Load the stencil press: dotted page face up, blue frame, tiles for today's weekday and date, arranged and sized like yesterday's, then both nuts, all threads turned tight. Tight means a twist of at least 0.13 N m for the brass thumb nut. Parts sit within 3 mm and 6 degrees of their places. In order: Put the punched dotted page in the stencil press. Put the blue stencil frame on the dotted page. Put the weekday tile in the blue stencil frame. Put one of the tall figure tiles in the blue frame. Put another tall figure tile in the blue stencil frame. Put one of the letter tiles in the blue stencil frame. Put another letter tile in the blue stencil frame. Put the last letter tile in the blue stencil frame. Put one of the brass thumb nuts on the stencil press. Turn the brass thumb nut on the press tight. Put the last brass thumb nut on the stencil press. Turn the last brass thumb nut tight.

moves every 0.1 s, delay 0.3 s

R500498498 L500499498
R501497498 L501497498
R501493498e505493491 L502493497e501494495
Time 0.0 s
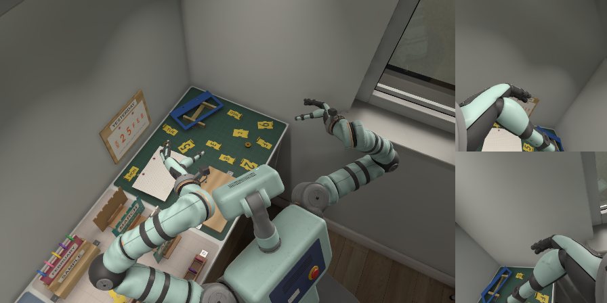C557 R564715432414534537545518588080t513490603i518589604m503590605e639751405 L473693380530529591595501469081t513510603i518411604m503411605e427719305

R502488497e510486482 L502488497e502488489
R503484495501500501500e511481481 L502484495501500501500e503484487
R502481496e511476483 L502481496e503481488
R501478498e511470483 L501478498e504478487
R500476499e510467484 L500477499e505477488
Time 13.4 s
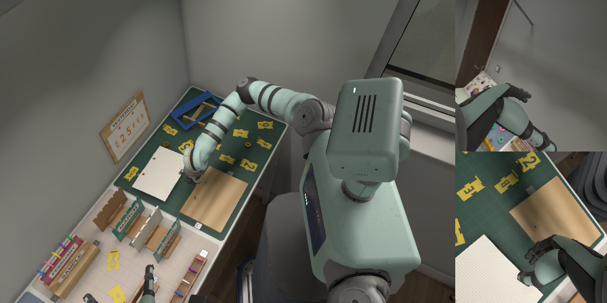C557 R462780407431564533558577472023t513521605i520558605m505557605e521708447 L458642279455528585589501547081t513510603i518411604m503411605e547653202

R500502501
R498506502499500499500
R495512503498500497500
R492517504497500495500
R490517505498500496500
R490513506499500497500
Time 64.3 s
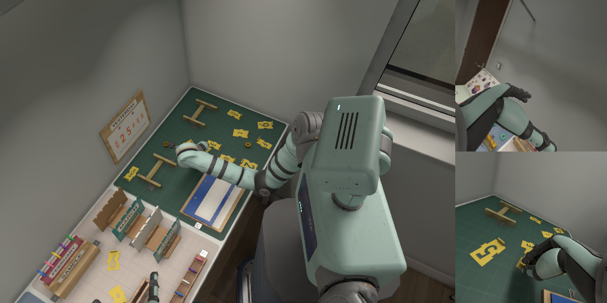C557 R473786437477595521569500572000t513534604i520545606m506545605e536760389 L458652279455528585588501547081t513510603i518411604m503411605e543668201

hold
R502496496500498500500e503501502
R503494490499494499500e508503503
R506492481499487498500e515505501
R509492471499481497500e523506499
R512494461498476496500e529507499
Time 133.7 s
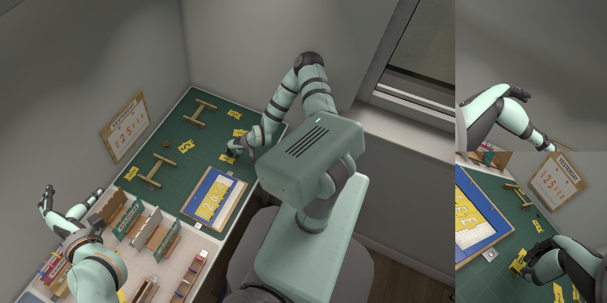C557 R509787434500600500409500542011t513527604i520552605m505551605e566684450 L425652327502528596600501497081t513510603i518411604m503411605e461668217

R501512499
R501509499
R500505499
hold
hold
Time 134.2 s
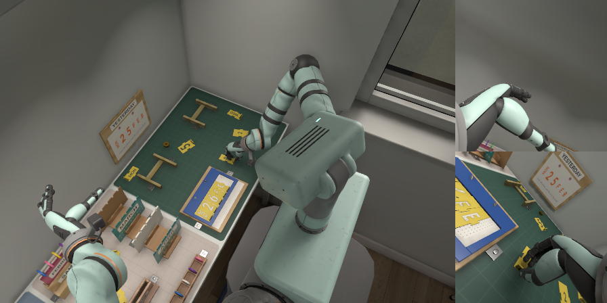C557 R508792434500600500410500543011t513527604i520552605m505551605e563688450 L425652327502528596600501497081t513510603i518411604m503411605e461668217

Rt500502500i500498500m500497500
Rt500504500i500495500m500495500
Rm500495500
Rt500504500i500495500m500495500
Rt500504500i500495500m500495500
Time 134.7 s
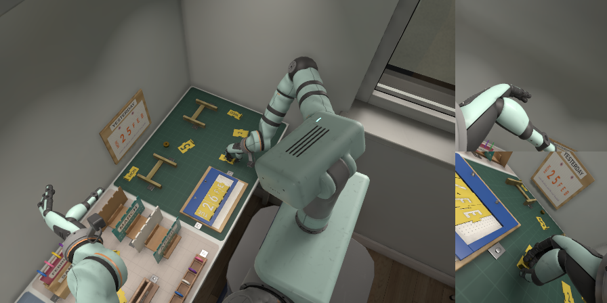C557 R508794434500600500410500543009t513528604i520551605m505550605e563689450 L425652327502528596600501497081t513510603i518411604m503411605e461668217

Ri500495500
Rt500501499i499499499m500499499
Rt501506498i499498499m500498498
Rt501508497i499498498m500497497
R501498500m500497498
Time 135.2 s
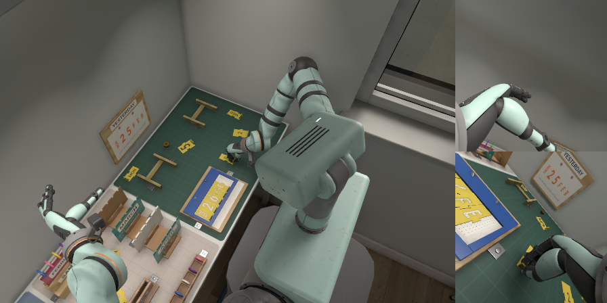C557 R508794434500600500410500543000t513532605i521545606m505544606e563689450 L425652327502528596600501497081t513510603i518411604m503411605e461668217

R501496499i499496499m500496499
R501491499i499496499m499496499
R501487500
R501484500
R501483499
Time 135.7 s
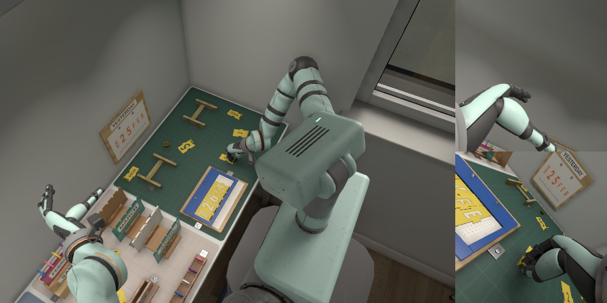C557 R508793434500600500410500543000t513533604i520545605m506545605e563689450 L425652327502528596600501497081t513510603i518411604m503411605e461668217

R500486499
R500491500
R500495500
hold
hold
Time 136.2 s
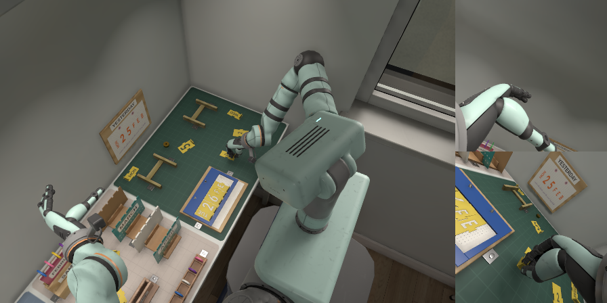C557 R508786434500600500410500543000t513533604i520545605m505544605e566683450 L425652327502528596600501497081t513510603i518411604m503411605e461668217

R501497496500500501500
R501494491
R500493483500501501500e494500500
R500493474500501502500e491504500
R500495466500501502500e489511500
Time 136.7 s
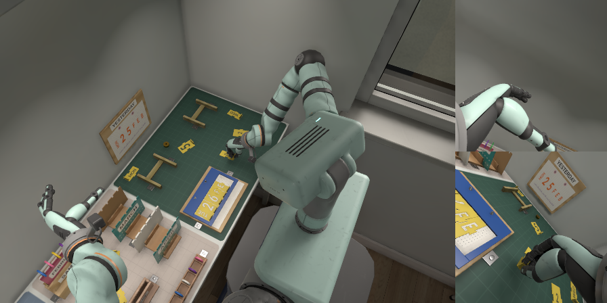C557 R508785433499600500410499543000t513533604i520545605m505544605e567683450 L425652327502528596600501497081t513510603i518411604m503411605e461668217

R499497461500501502500e484518499
R498502463501501503500e479523498
R498507469
R498508477500501501500
R499508486500501501500
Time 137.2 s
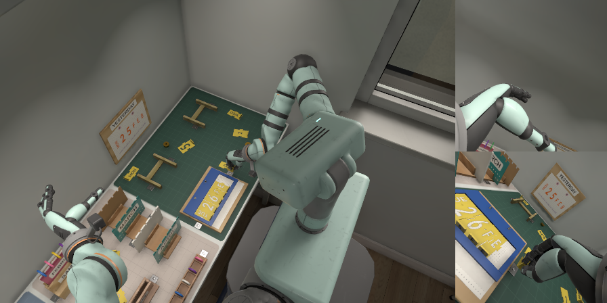C557 R507782416496600501411496545000t513533604i520545605m505544605e562687450 L425652327502528596600501497081t513510603i518411604m503411605e461668217

R500506494
R500502498
R500500499
hold
hold
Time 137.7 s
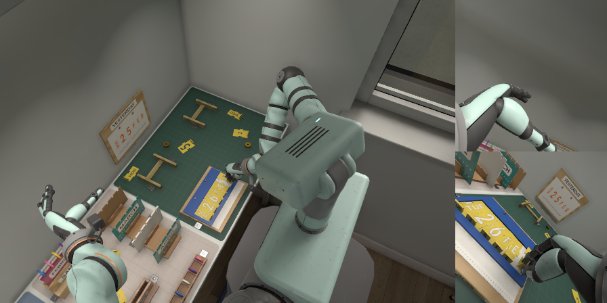C557 R506787407494600501411494546000t513533604i520545605m505544605e554698448 L425652327502528596600501497081t513510603i518411604m503411605e461668217

R499500498499498498500
R497501495499497496500
R497501496499498497500t499507498m500496498
R498502499
R499502500
R500502500500499500500
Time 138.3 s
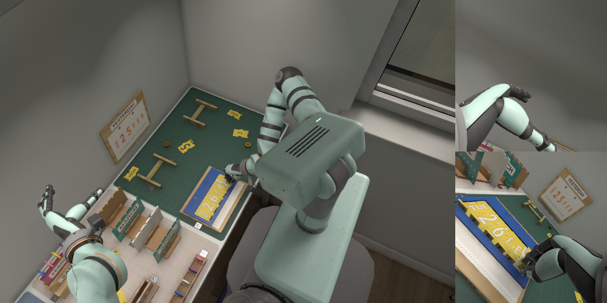C557 R505788406497600500410497544000t513533604i520545605m505544605e552698448 L425652327502528596600501497081t513510603i518411604m503411605e461668217

R501502500501499502500
R502501500502499504500
R502501500502499504500
R502501499
R502500499
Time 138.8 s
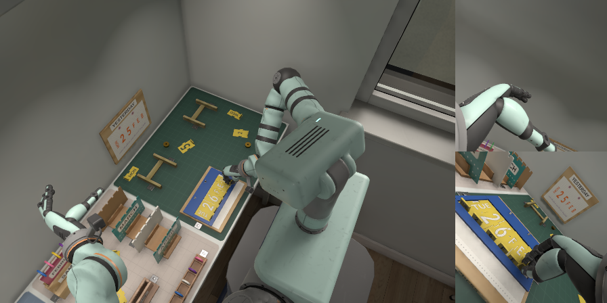C557 R505789406497600500410497542000t512533604i520545605m505544605e551699448 L425652327502528596600501497081t513510603i518411604m503411605e461668217

R502499499
Re498499500
hold
hold
hold
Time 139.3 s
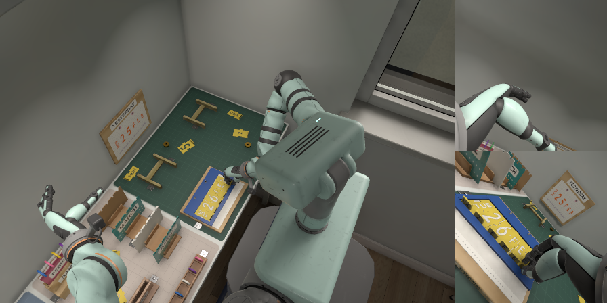C557 R505790406493600502409493542000t512533604i520545605m505544605e552701448 L425652327502528596600501497081t513510603i518411604m503411605e461668217

hold
Rt501505498i500497499m500497498
Rt500502500i500499500m500499500
R501498500t500499500i500501500m500501500
Rt500499500i500501500m500501500
Rt500498500i500502500m500502500
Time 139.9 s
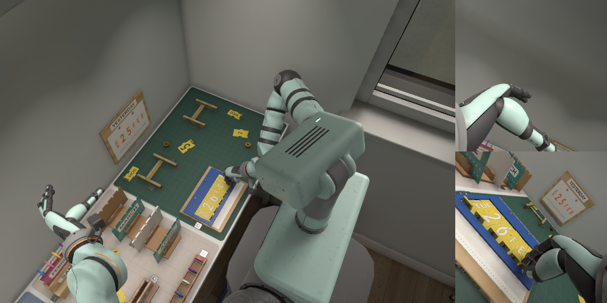C557 R505790406494600502409493542000t512532604i520545605m505544605e552701448 L425652327502528596600501497081t513510603i518411604m503411605e461668217

Rt500498500i500503500m500503500
Rt500496500i500506500m500506500
Rt500497500i500505500
hold
hold
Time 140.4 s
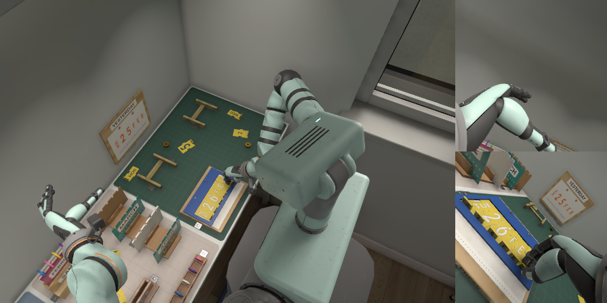C557 R505790406494600502409493542005t512530604i520547606m505547606e552700448 L425652327502528596600501497081t513510603i518411604m503411605e461668217

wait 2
R501498500
R501495500
R500493500
R497490503500501501500
R492487507500503500500t500498500i500502500m500502500
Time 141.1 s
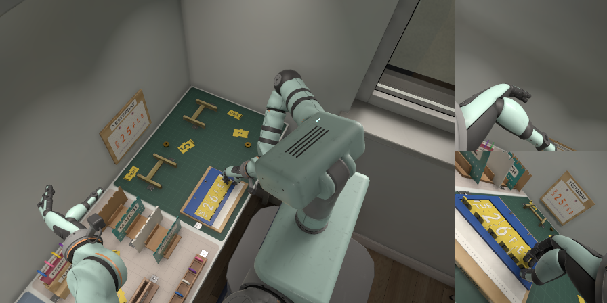C557 R505790406494600502409493542012t512527604i520552606m505552606e552700448 L425652327502528596600501497081t513510603i518411604m503411605e461668217

R483487513500505500500t500492500i500508500m500508500e492485500
R474488519500507500500t500488500i500511500m500511500e487484499
R466492524499508499500e485486498
R461496528499509499500e482490496
R459497530499510499500e479492494
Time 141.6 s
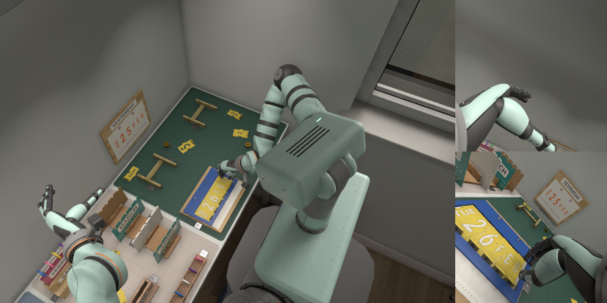C557 R499784410493600502412493547020t512523604i520556606m505556606e551695448 L425652327502528596600501497081t513510603i518411604m503411605e461668217

R460498530499511499500e478495493
R460498530500511500500e477498492
R460498530500510500500e475499490
R460498530500510499500
R460498530500510499500
